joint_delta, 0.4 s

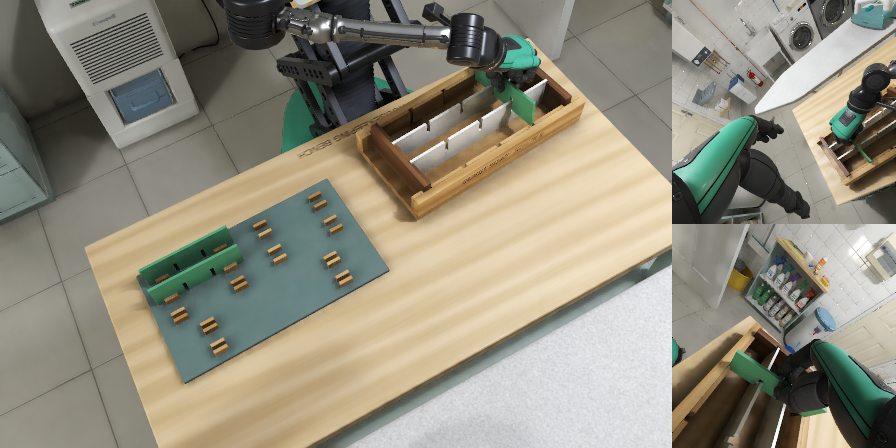R joints 109 25 -99 78 130 -58 -54, 538 36 95, 2 7 -100, -10 99 7, 0, tips 14 38 124, 23 54 125, 6 53 125, -10 43 56, -22 42 51. L joints 133 45 -72 102 90 -105 56, 457 149 385, 0 0 -100, -100 0 0, 96, tips 15 12 123, 21 -106 124, 4 -106 125, -13 -107 122, -28 -104 102. Torso joints 205. Camera 1148 -562 1038, -48 18 -86, 50 86 -9

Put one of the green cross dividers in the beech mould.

R485478508454516465492499t501512496i499494498m500494497r500500500l500500501 L499499499498499501499500
